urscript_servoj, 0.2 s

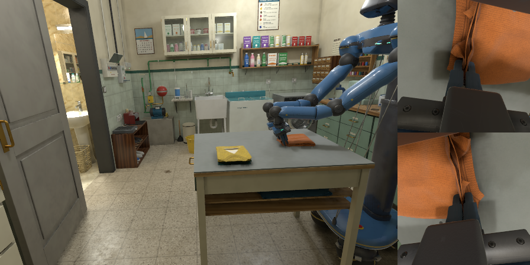R joints -13 40 52 13 -111 -73, 566 -58 843, -36 14 -92, 93 0 -36, 6. L joints -13 40 51 14 -110 -73, 566 52 843, -36 -14 -92, -93 0 37, 7. Torso joints 665. Base. Camera 1032 1379 1298, 7 -96 -27, -100 -6 -5
servoj([-0.2201, 0.6960, 0.9130, 0.2322, -1.9314, -1.2765]) # right
rq_move(238) # right
servoj([-0.2289, 0.7056, 0.8941, 0.2378, -1.9246, -1.2689]) # left
rq_move(235) # left
set_torso([0.665])
set_base([0.000, 0.000, 0.0000])

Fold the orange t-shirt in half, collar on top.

servoj([-0.2257, 0.6410, 1.0622, 0.2250, -1.9668, -1.2626]) # right
rq_move(243) # right
servoj([-0.2368, 0.6522, 1.0432, 0.2249, -1.9632, -1.2529]) # left
rq_move(239) # left
set_base([0.000, 0.000, 0.0001])
